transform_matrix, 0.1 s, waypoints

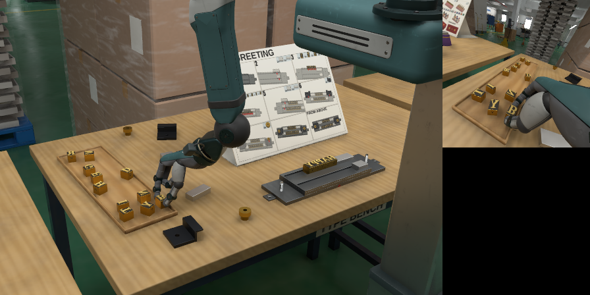R 407 303 876, -5 44 -90, 99 11 0, 12, tips 15 27 124, 15 65 126, 6 44 74. Base. Camera -449 706 1450, 76 -49 -43, -54 -84 1
matrix: -0.102 0.994 -0.049 0.407 0.890 0.113 0.443 0.303 0.445 0.002 -0.895 0.876; gripper: 0.012; thumb: 0.015 0.027 0.124; index: 0.015 0.065 0.126; middle: 0.006 0.044 0.074
base: 0.000 0.000 0.000

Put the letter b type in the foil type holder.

matrix: -0.481 0.874 -0.061 0.409 0.866 0.485 0.123 0.309 0.137 0.006 -0.991 0.876; gripper: 0.010; thumb: 0.015 0.029 0.124; index: 0.015 0.063 0.125; middle: 0.006 0.044 0.072
